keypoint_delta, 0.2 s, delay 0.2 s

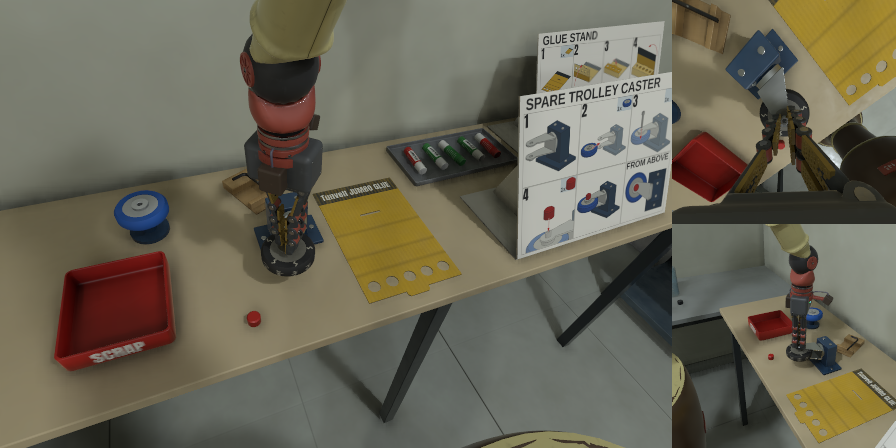R -50 460 415, -1 100 0, 95 1 -32, 10. Base. Camera 562, 4 72 69, 100 -6 0

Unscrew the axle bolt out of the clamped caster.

R502495498508501487490501518 B500500500
